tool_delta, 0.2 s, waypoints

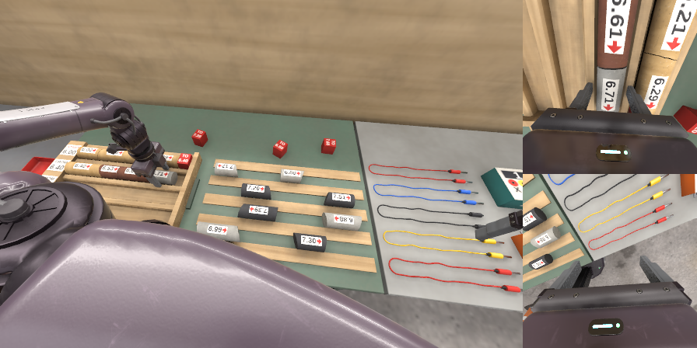R 487 394 89, 0 100 0, 90 0 -44, 110. L -357 606 386, 0 100 -1, 12 1 99, 63. Base. Head 26 57. Camera 651, 0 84 54, 100 0 0

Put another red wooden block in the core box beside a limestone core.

R500500500500500500500 L500499498 B500500500
